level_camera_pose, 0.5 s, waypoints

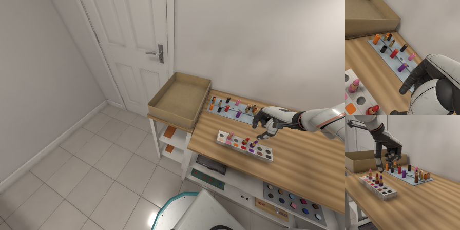R 427 492 328, 1 100 2, 9 -2 100, 24, tips 22 35 177, 22 99 178, 9 62 105, -14 57 94, -30 55 84. Base. Camera 611, 0 75 66, 100 0 0
R607623332501600502509498600024t500500500i500500500m500500500r500500500l500500500 B500500500

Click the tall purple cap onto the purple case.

R610631380500600499533501594024t500501500i500499500
